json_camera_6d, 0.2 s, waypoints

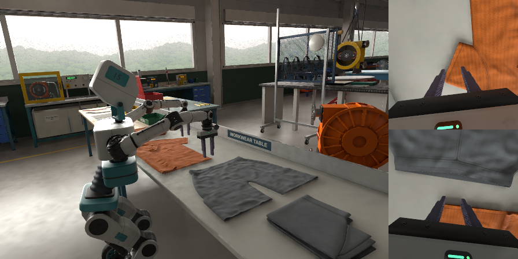R 91 160 1578, 6 97 25, -85 18 -50, 49. L -73 40 2069, 6 97 25, -85 18 -50, 50. Base. Camera 1417, -5 -97 -25
{"right": {"position": [0.091, 0.160, 1.578], "rotation": [0.529, 0.186, -0.828, -0.847, 0.184, -0.499], "gripper": 0.049}, "left": {"position": [-0.073, 0.040, 2.069], "rotation": [0.530, 0.186, -0.828, -0.846, 0.183, -0.501], "gripper": 0.050}, "base": [0.000, 0.000, 0.000]}

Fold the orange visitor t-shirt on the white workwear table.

{"right": {"position": [0.082, 0.168, 1.627], "rotation": [0.529, 0.186, -0.828, -0.846, 0.184, -0.500], "gripper": 0.049}, "left": {"position": [-0.094, 0.051, 2.110], "rotation": [0.530, 0.185, -0.828, -0.846, 0.182, -0.501], "gripper": 0.050}, "base": [0.000, 0.000, 0.000]}
